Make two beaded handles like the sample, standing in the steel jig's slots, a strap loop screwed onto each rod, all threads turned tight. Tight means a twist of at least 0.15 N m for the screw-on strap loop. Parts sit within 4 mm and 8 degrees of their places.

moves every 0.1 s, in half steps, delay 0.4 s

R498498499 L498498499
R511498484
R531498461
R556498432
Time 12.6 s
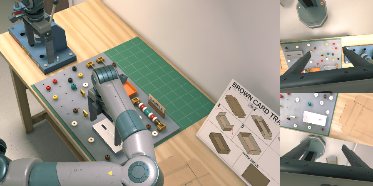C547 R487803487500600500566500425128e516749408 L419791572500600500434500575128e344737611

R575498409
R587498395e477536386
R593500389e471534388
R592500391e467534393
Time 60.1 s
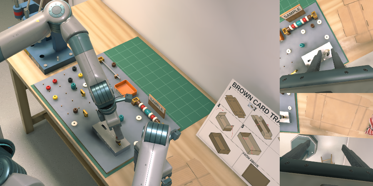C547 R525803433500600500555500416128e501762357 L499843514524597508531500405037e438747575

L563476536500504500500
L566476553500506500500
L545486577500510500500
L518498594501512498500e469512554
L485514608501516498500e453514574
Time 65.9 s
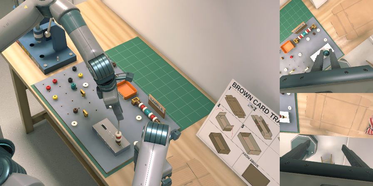C547 R525803433500600500555500416128e501762357 L499815514526597503514500401022e430731577

hold
L496526499
L496558501
L496590501
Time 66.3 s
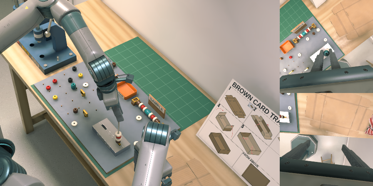C547 R525803433500600500555500416128e501762357 L500817514526597503513500401022e430732577

L496604501
L496596499
L496578501
L496546501e514528495
L496522501e507512496
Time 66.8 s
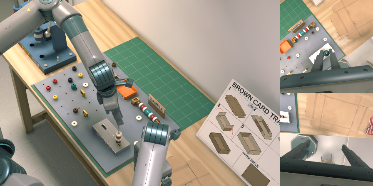C547 R525803433500600500555500416128e501762357 L500828514526597503514500401022e433739578

hold
hold
hold
L498498501500500500514
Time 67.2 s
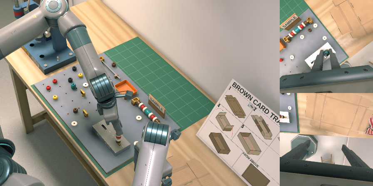C547 R525803433500600500555500416128e501762357 L499839514526597503514500401022e436744577

hold
hold
hold
L502498501
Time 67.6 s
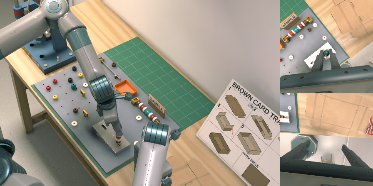C547 R525803433500600500555500416128e501762356 L499839514526597503514500401036e436744577

L526490505
L552486508499502502500
L573496512499508512500
L579518513498516522503
L569550515499520533500
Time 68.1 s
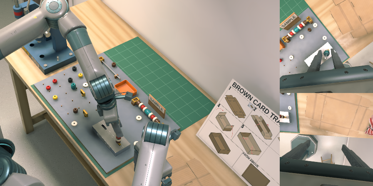C547 R525803433500600500555500416128e501762357 L500839514526597503514500401036e436744577

L553574512499524535500
L531584508500520529500
L515576506500516521500
L503550503
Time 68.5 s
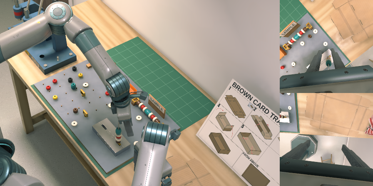C547 R525803433500600500555500416128e501762357 L513841516515599501507500400039e442752572

L498526501501504504500
hold
L498500501
hold
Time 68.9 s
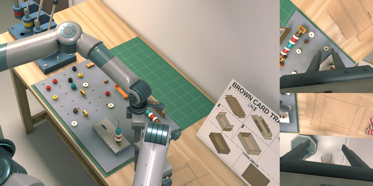C547 R526803433500600500555500416128e501762357 L517853518500600500497500400039e448765564

hold
L499528502
L498554501
L498562499
L498546499
hold
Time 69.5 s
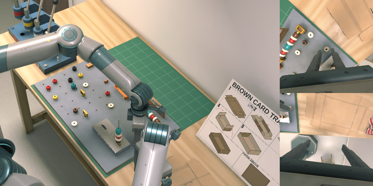C547 R525803433500600500555500416128e501762357 L517855518500600500496500400039e448766563

hold
L496500501
hold
L498500501498500499461
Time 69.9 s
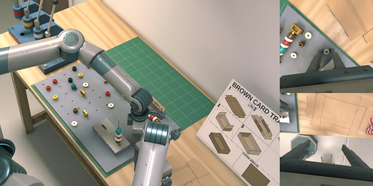C547 R526803433500600500555500416128e501762357 L518864518500600500496500400039e449772562

hold
hold
hold
L496492501
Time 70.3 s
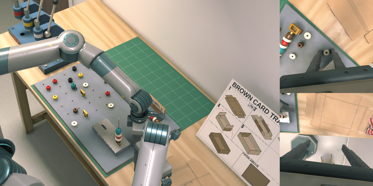C547 R525803433500600500555500416128e501762357 L518864518500600500496500400027e449772563

L496470501
L496440501
L496408501
L494388500
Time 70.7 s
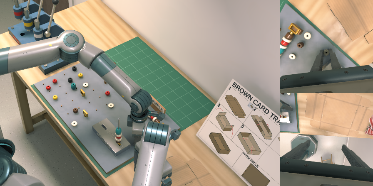C547 R525803433500600500555500416128e501762357 L518864518500600499496499400024e449772563

L488376497
L484372498
L476370496
L466372497e478418504
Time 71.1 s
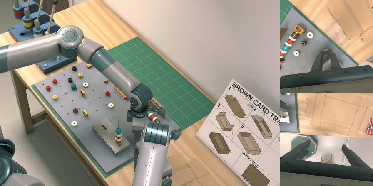C547 R525803433500600500555500416128e501762357 L517852518500600500497500400024e448765564

L448380492e472418511
L434392490e466422518
L425412488e464436525
L425434488e468450525
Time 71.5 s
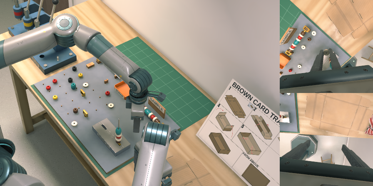C547 R525803433500600500555500416128e501762357 L514832517501600500496500400024e444752566

L436464491e478472519
L455488492e488490513
L474502497
hold
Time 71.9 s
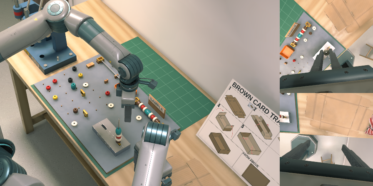C547 R525803433500600500555500416128e501762357 L504816515501600500496500400024e438739570

hold
hold
hold
hold
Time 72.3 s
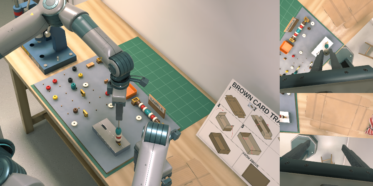C547 R526803433500600500555500416128e501762357 L498815514500600500496500400024e436737572

hold
L498504499
L498508499
L498512499
L498512499
L498512499
L496508499
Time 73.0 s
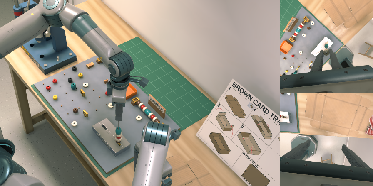C547 R525803433500600500555500416128e501762357 L498816514500600500496500400024e436738572

hold
hold
L498498501
hold
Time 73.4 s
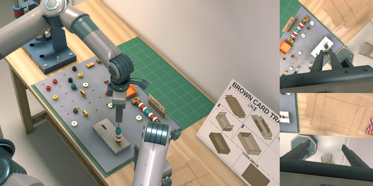C547 R525803433500600500555500416128e501762357 L499818514500600500496500400024e437739572

hold
L498518501
L498540501
L498562501
L498570501
L496564501
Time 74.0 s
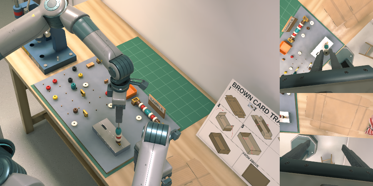C547 R525803433500600500555500416128e501762357 L499818514500600500496500400024e437739572

L496550499
L496530499
hold
L498504501
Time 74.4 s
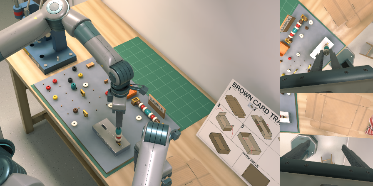C547 R525803433500600500555500416128e501762357 L499828514500600500496500400024e439745573

hold
hold
hold
L498498501500500500514
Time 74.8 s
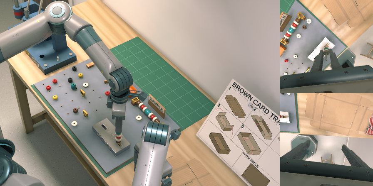C547 R525803433500600500555500416128e501762357 L499833514500600500496500400024e439748573

hold
hold
hold
L483492502
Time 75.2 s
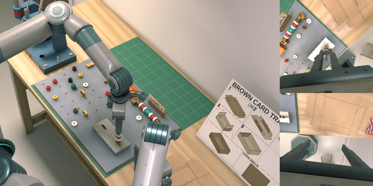C547 R525803433500600500555500416128e501762357 L499834514500600500496500400024e439748573

L457484505
L440484523501500498500
L432492550501500496500
L444508584500500494500
L459524611499500489500
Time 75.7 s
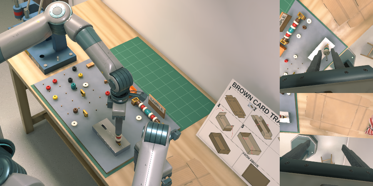C547 R526803433500600500555500416128e501762357 L498833514500600500496500400038e438747575

L477536630499500487500e425522598
L485542637500500485500e420528596
L490544640500500484500e420532588
L493544639501500482500
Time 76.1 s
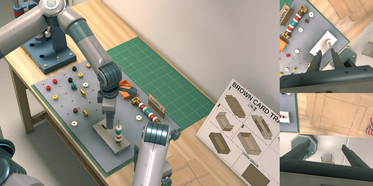C547 R525803433500600500555500416128e501762357 L488833525504600500496500400038e429745587

L494544642501500482500
L494546642499500481500
L494546642498500483500
L495544640500500484500e418546558
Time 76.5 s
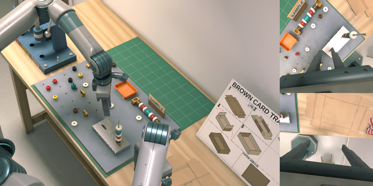C547 R525803433500600500555500416128e500762356 L486840545511599500496500400038e415750602

L494540627501500488500e430536545
L493534608
L493524577501500496500
L496512545
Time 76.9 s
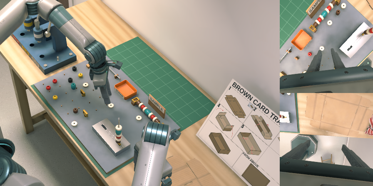C547 R525803433500600500555500416128e500762356 L485847568521598499496499400038e400758614

L497504518501498498500
hold
hold
hold
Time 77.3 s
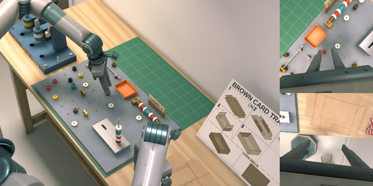C547 R525803433500600500555500416128e500762356 L485853585525597499496500400038e393762618

hold
hold
hold
hold
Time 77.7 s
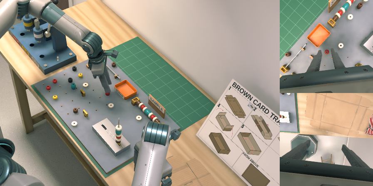C547 R525803433500600500555500416128e500762356 L485853586526597499497500400038e392762619

L499530498
L499558498500502500500
L496566499
L498548501
L498524499
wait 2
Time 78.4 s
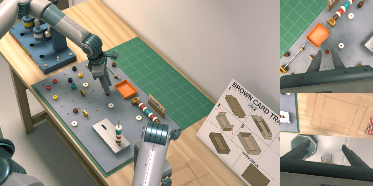C547 R525803433500600500555500416128e500762356 L485860586526597499496500400038e394766619

hold
L498498501500500500463
hold
hold
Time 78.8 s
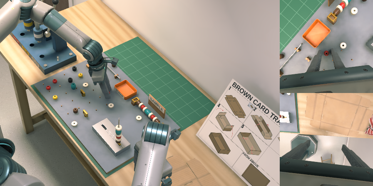C547 R525803433500600500555500416128e500762356 L485863586526597499496500400038e394768619

L496498499
L496494499
L497466497
L500434492e497460497
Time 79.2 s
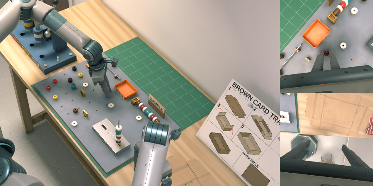C547 R525803433500600500555500416128e500762356 L485864586526597499496500400020e394768619

L504404470e505444491
L509390444e520434481
L513392414e537438471
L516402395e550438462
L520412383e560444454
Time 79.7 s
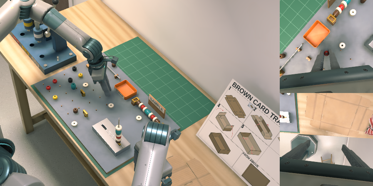C547 R525803433500600500555500416128e500762356 L485858585526597499496500400020e393763618

L521422377e567444446
L522426373498500499500
L521432369
L521432369
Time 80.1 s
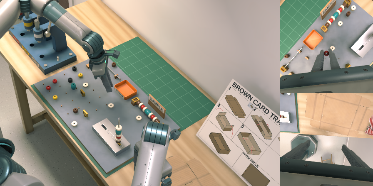C547 R525803433500600500555500416128e500762356 L488841572526597500496501400020e400752613

L521434369
L524434368e571450416
L523434370
L522438373
